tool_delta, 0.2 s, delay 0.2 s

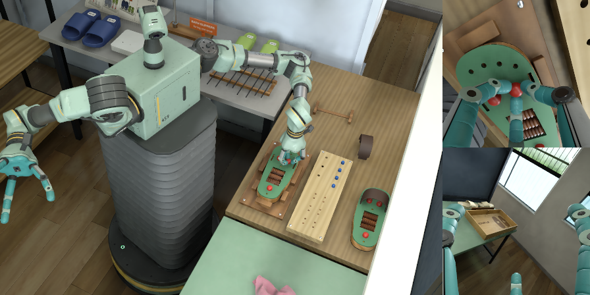R -444 927 648, 18 7 -98, -98 1 -18, 142, tips 0 -82 147, 71 41 147, -71 41 147. L 305 1387 1182, 0 100 2, 93 0 -36, 15, tips 0 15 147, 14 -8 146, -14 -8 146. Base. Camera 2268, 3 75 67, 100 -4 0

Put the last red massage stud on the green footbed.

R500500500500500500500 L500500501500500500510t500505499i505497500m496497500 B500500500
